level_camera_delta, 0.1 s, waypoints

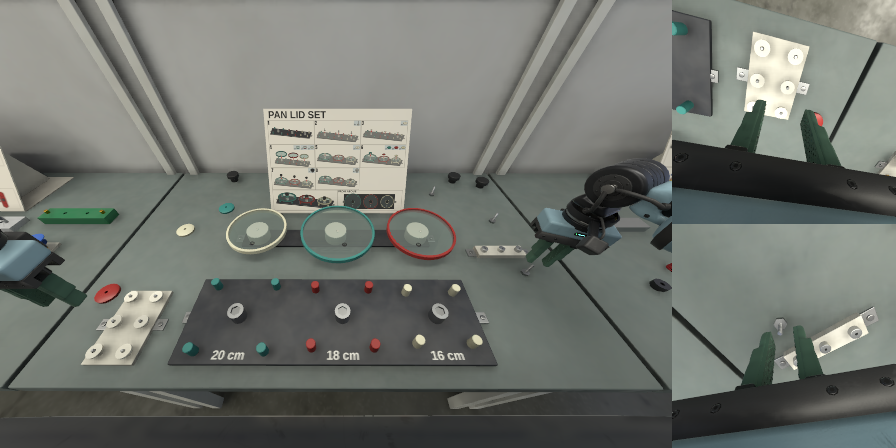R 468 424 300, -1 100 -1, -94 -1 35, 22. L -450 346 167, 0 100 0, -100 0 0, 40. Base. Head 0 46. Camera 493, 0 72 70, 100 0 0

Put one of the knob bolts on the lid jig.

R501502500501500500500 L501500501499500500500 B500500500 E502498
